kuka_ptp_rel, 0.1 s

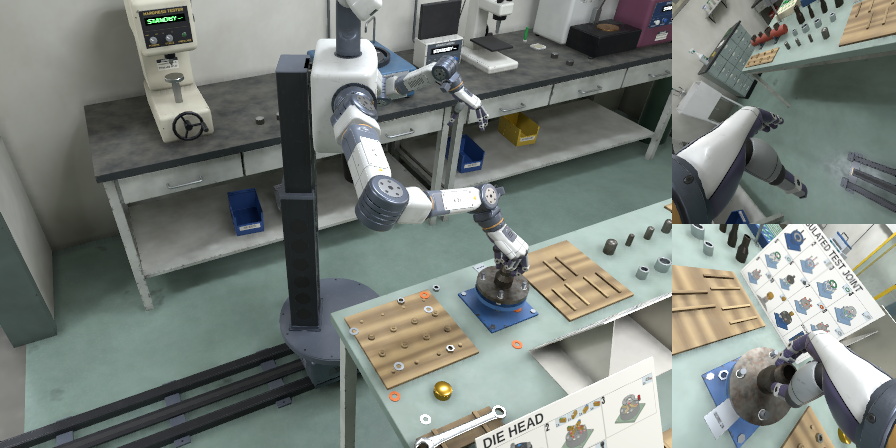R joints 55 81 -77 115 36 -64 84, 491 -440 942, 1 -1 -100, 84 -55 2, 24, tips 14 24 124, 24 61 125, 9 65 126, -10 43 56, -22 41 51. L joints 19 44 -14 129 42 -89 23, 478 244 1015, 0 0 -100, -97 26 0, 96, tips 15 12 123, 21 -106 124, 4 -106 125, -13 -107 122, -28 -104 102. Torso joints 774. Base. Camera 72 -1501 1906, -3 79 -61, 100 3 -1

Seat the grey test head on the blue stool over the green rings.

R: PTP_REL {A1 -0.24, A2 -0.14, A3 -0.14, A4 -0.17, A5 -0.33, A6 0.21, A7 0.25}
R: GRIP(9.3)
R: SET_thumb({thumb_x -0.6, thumb_y -8.6, thumb_z 5.0})
R: SET_index({index_x 0.0, index_y 4.4, index_z 2.6})
R: SET_middle({middle_x 0.7, middle_y 5.0, middle_z 3.3})
